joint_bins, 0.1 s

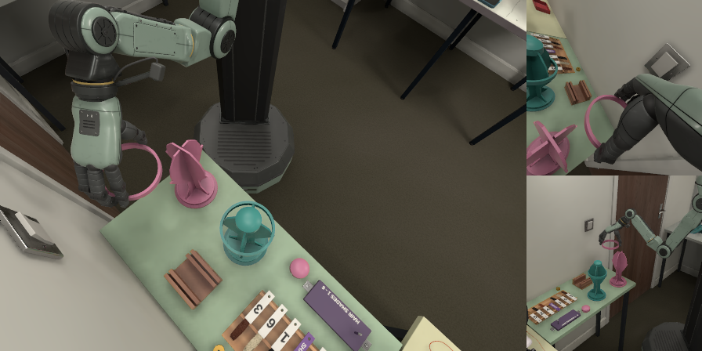R joints 34 19 111 17 -96 -16, 587 -247 278, 2 5 -100, 99 -17 1, 115, tips 19 -14 146, 27 125 149, 5 125 150, -16 120 145. Torso joints 727. Base. Camera 832 -22 824, -39 8 -92, 2 100 8

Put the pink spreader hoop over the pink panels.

120 119 144 116 124 141 231 128 128 128 128 128 128 128 128 128 128 128 128 128 128 128 128
